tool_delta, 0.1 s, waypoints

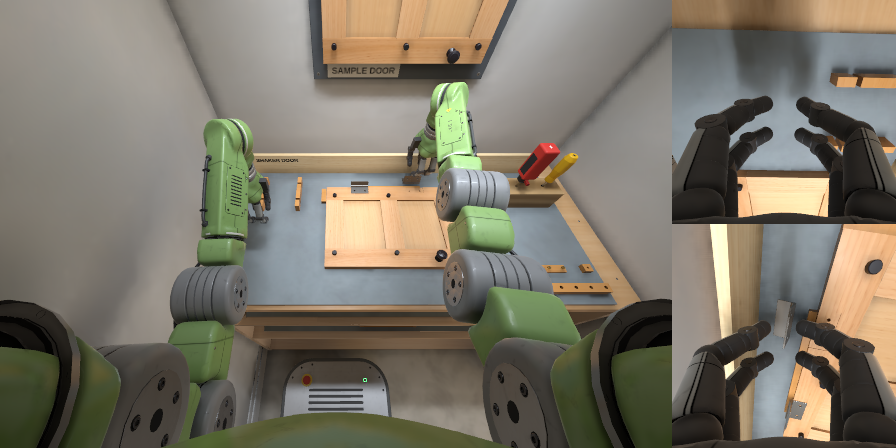R 274 591 626, -3 99 13, 17 13 -98, 24, tips 19 -20 147, 18 20 147, -18 20 147, -18 -20 147. L -220 580 428, 0 100 0, 0 0 100, 22, tips 19 19 146, 18 -19 147, -18 -20 147, -18 20 146. Base. Head 0 56. Camera 684, 0 83 56, 100 0 0

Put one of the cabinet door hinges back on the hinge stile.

R499502513501502515501t500500500i500501500m500499500r500500500 L500499501501500500501t500500500i500500501m500500500r500500500 B500500500 E499499
